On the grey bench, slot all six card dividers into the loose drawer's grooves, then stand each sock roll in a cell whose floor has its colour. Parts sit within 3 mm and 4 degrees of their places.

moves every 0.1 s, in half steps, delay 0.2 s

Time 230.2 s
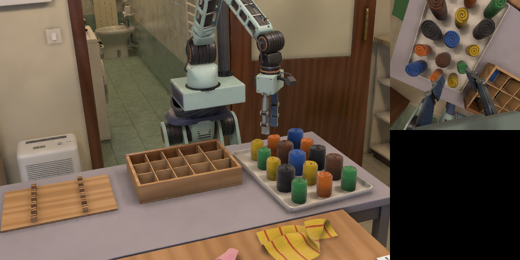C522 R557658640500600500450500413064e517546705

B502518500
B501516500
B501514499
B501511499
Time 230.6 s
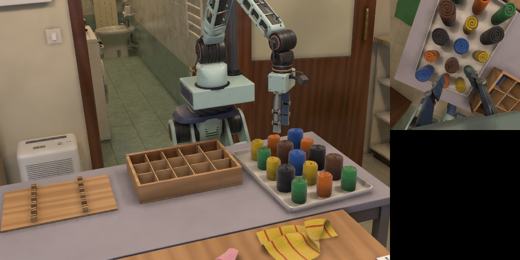C522 R566658642500600500450500413064e526546707

B501507500
B500505500
hold
hold
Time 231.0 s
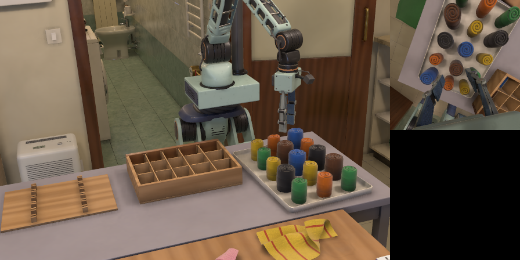C522 R571658643500600500450500413064e531546708

hold
hold
hold
R499502484
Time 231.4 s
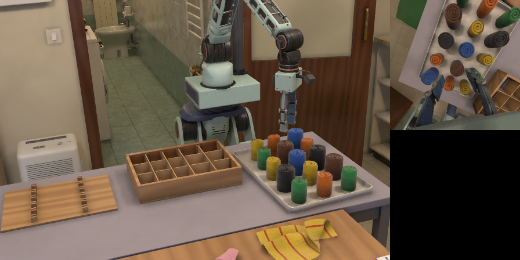C522 R571658643500600500450500413064e532546708

R498502463499504498500
R495506434497512495500
R495508411493520490500
R495510396491526487500
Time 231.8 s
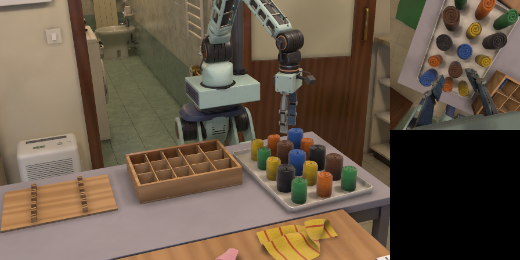C522 R571658639500600499449500414064e532548706

R495508389490528488500
R493508386488530489500
R496508386485530488500
R496510386485530488500
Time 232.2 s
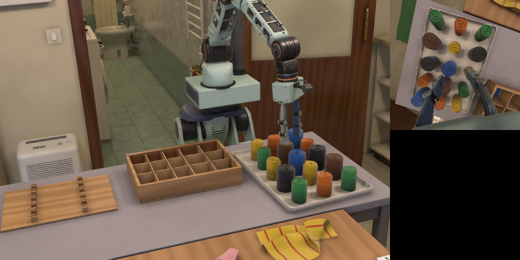C522 R570660621507600495437500423064e531556695

R495510389485528488500
R495512401487524491500
R496512417490518495500
R499514443493510497500
